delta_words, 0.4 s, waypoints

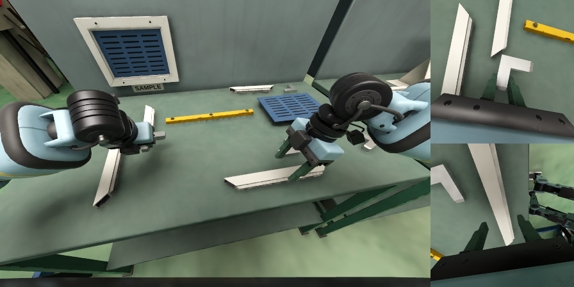R 197 331 226, -25 97 -4, 18 0 -98, 64. L -223 332 306, -9 87 49, 98 0 18, 23. Base. Head 0 47. Camera 403, 0 73 68, 100 0 0

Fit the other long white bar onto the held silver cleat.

R down 55 L right 0 tipaway 0 close 10 B500500500
